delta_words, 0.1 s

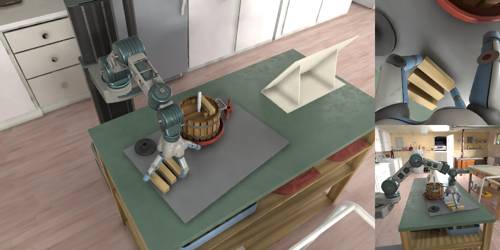R -65 931 700, 0 100 0, 61 0 -79, 100, tips 0 -60 158, 122 0 140, 0 59 158, -126 0 137. Base. Camera 1832, -1 71 70, 100 1 0

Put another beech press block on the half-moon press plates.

R close 16t500513499i499500500m500483498r500500500
